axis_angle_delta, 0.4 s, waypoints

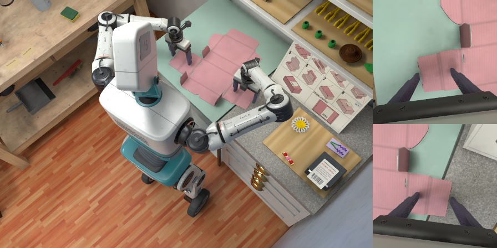R 463 -199 18, 0 4 -100, -2 -100 -4, 100. L 469 199 19, 0 -4 -100, -2 -100 4, 99. Base. Camera -258 -545 1530, 26 30 -92, 58 -81 -10

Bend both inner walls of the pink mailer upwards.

right position: -0.1 1.2 -0.2
left position: 0.1 -1.2 -0.4; rotation: -0.92 0.18 -0.36 0.1
base: 0.0 0.0 0.0
